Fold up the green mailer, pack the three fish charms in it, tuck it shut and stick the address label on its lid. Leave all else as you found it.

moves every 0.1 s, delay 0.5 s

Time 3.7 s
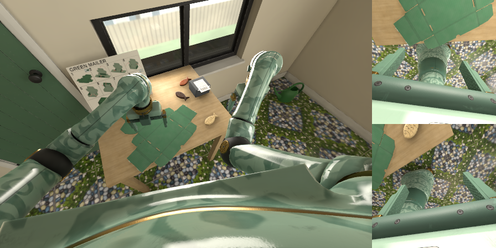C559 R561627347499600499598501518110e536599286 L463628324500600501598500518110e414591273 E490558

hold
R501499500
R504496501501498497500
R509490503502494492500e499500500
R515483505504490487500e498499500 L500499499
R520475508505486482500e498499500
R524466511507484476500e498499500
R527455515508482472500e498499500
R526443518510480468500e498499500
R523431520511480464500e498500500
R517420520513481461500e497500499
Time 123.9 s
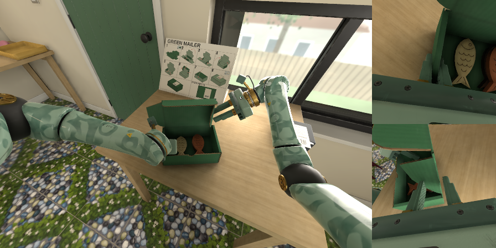C546 R526595350416555496496500600035e573591285 L477621333497582558600500505013e412549299 E500546

R511505487495535495500e504517472 L483477507499526491500
R509506487495535495505e501514476 L481487508500529489500
R505508486495534495500e498512480 L480493508500530489500
R499509486495532495500e494509486 L480493508500529489500
R486512486495531495500e485509494 L481493507501528489500
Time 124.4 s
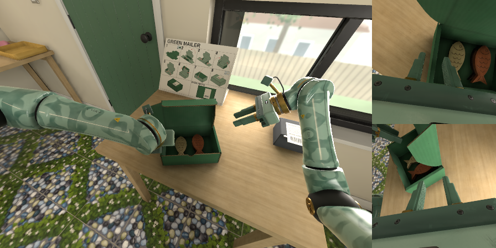C546 R544592341429566523534504594035e588599271 L476607332502583555600498499035e405539297 E500546

R474514486496529496500e473511500 L482492507501527490465e483512480
R465519488496528496500e460513501 L483493509502527490500e491520488
R459526491496527496500 L484493512504529490500
R466535500497521497500 L489492519510529490500
R481545514499511498500e504499500 L497493527515527491500
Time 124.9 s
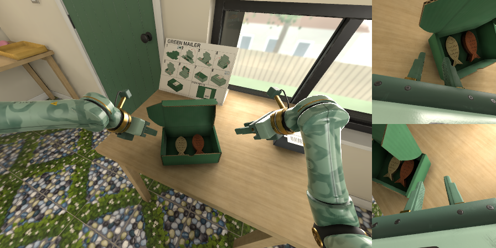C546 R548596334461576552584505554040e588606259 L466600336543580541585480451035e381540278 E500546

R495542519e521495503 L503495532518526492500
R501528515500500501460e517496503 L505495535520525493500e532523527
R501513508500500501500e509497501 L515500528518520494500e536528525
R501504503 L534507516512512496500e534526520
L535509506506506498500
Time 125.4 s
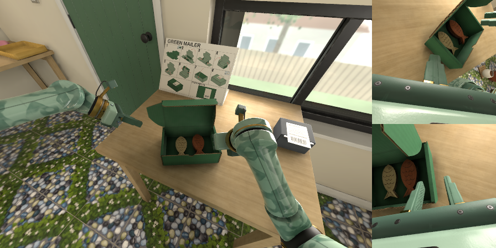C546 R531609329495581558600500508040e570612258 L457596342572568517546473415000e378549274 E500546

L518505502
L503500500
L500499499
hold
hold
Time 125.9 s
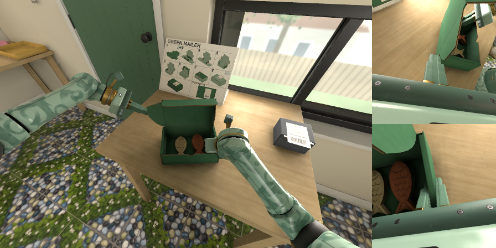C546 R528622335497582558600500505009e576610259 L464595357583555504507498400000e394561286 E500546

L498500495
L496501490500501500515
L498500485
L502499485500501500531
L507499490
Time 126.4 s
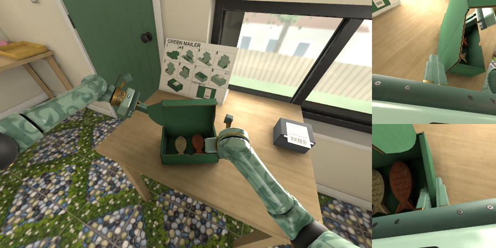C546 R528621335497582558600500505009e575610259 L469596358584554504505500400000e397563288 E500546

L511499496500500500505
L514500498
L517500498500500499506
L519500496
L520499495500500500488
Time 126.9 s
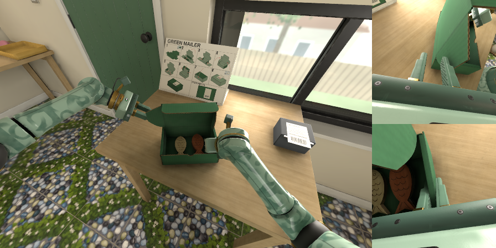C546 R528621335496581558600501506009e576610259 L468597352584555503504500400036e393563284 E500546

L520499495
L518500498500500500486
L517500501e509498507
L515499504500500499487
L512499506
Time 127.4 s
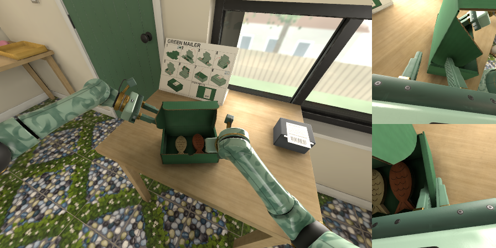C546 R529621335497581558600500504009e576610259 L475597351584554503504500400047e394564285 E500546

L510500506499500500492
L506500504
L504500501500499500529
L496498498
R499501500499499500521 L487496496
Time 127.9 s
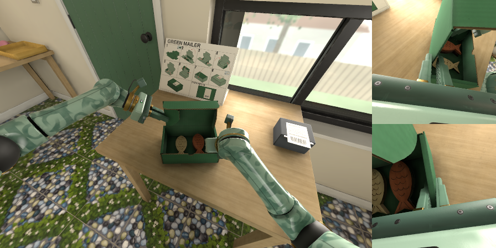C546 R529622335497581558600500504009e576610259 L483597351584555503504500400008e398564288 E500546

L481494494
R500499499 L479493492500500501500
R501486492499498501500 L469486486500500505500
R500473484499498503500 L460477480499500511500
R500467481499498504500 L468464483499500519500
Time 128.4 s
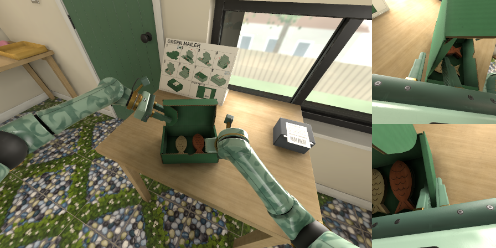C546 R528622336498581558600500504009e575610259 L484596352584555503503500400035e399564289 E500546

R501468482498498504500 L486453492499501525500e501447511
R503474485497496506500 L502449500499501529500e520440523
R503480487496494509500 L513452503498500530516
R503488491496493511500 L529466506499500529500
R503497495496493512470 L543481509499500526500
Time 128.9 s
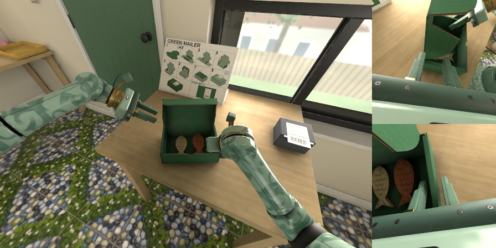C546 R528616332495582557600502506030e573611258 L469590345579561503504500400034e387558282 E500546

R504508497497493511500 L552493510499500523500
R503516498498495509500 L555498509500500521500
R502516498499497505500 L556500508500500520500
R501513499 L553501508500500518500
R501508500 L533500505501501511500
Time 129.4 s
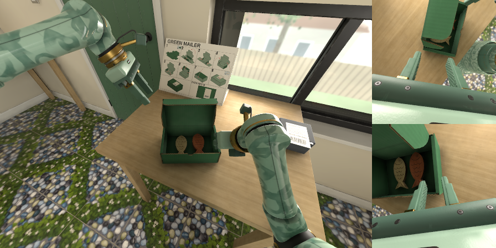C546 R529604325478583551598517514030e566613257 L472567345541591501504500400050e400530293 E500546

L512501502
hold
hold
L502499500
hold
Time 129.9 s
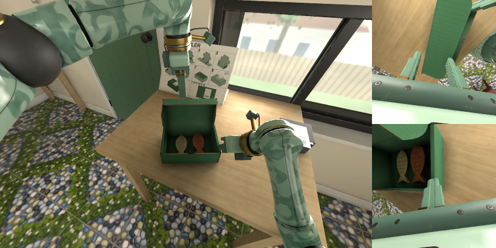C546 R530609324463580546593530521000e570615250 L499566350503600499504499400050e445520301 E500546

hold
L503513503
L505524504499501500500
L504526502
L502520499
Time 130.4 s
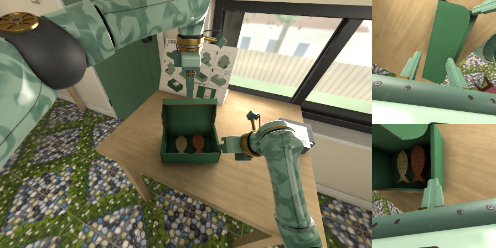C546 R530609324462580547593531521000e570615250 L502566351500600500504500400050e450520301 E500546

L500516496499500500497
L500513494497500500500
L500511491500500501500e491499501
L500511487504500501490e483493501
L500513481508500500500e474492501
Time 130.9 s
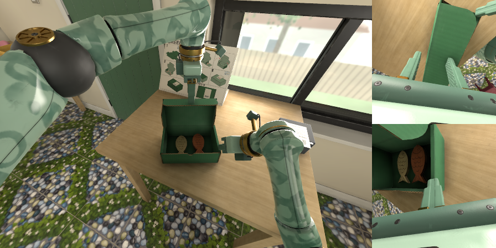C546 R530609324462580547593531521000e570615250 L504574352500600499503499400051e452525302 E500546

L501515476511500500495e473496501
L500519474513500501500e476497500
L500524476515500501500e482496499
L500527479516500500500e489500500
L500527483515500500500e494501500
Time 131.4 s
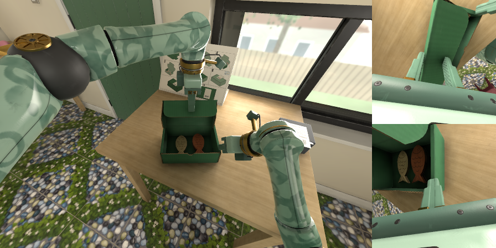C546 R530609324462580547593531521000e570615250 L504580347500600500503500400038e447525303 E500546

L500519492509500500500e500504501
L500508500e501504501
L500503503e499501500
hold
hold
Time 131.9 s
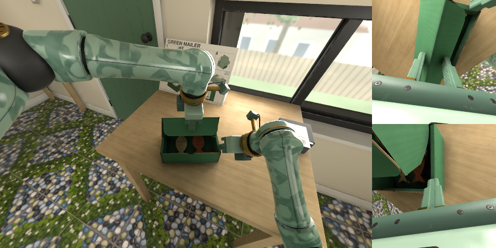C546 R530609325463580547593531521000e570615250 L504589334499597526502526403035e436522303 E500546

R500506499 L500511499505500501500
R500505499 L500520495511500501500
L500523495512500500500
L500521498509500500503
L500519501500500500500
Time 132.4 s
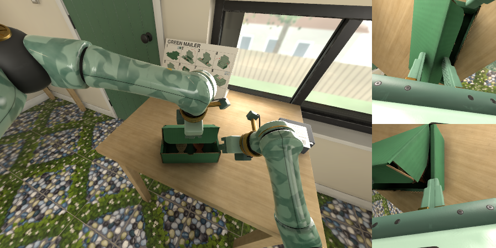C546 R530610325463580547593531521000e570615250 L504594331500594533502533406034e435523303 E500546

L500517501491500500500
L499510494480499500500
L499504487473499500512
L500503487473500499500
L501505490478500499503
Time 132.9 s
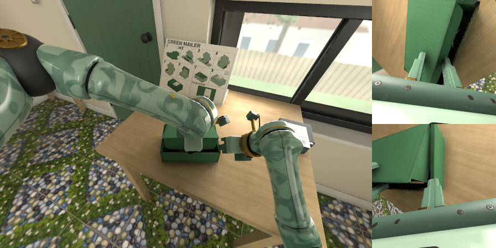C546 R530610324463580547593530521000e570615250 L504601328499588547501547412037e438525303 E500546

L501508494486500500500
L501510497492500500508
L501510499
L500509501
L500505501
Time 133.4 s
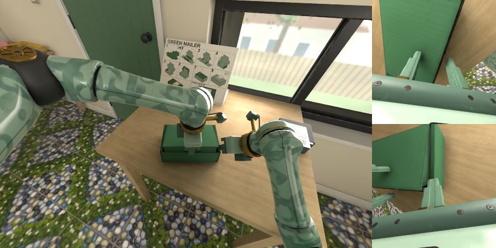C546 R530610324463580547593530521000e570615250 L504606324500599514502514401051e436531304 E500546

hold
hold
R512484506503500491500e502495517 L499482502500497499500
R526467512508499483500e511488532 L497464505502494497500
R537466515512496477500e521485528 L493468512505485492500
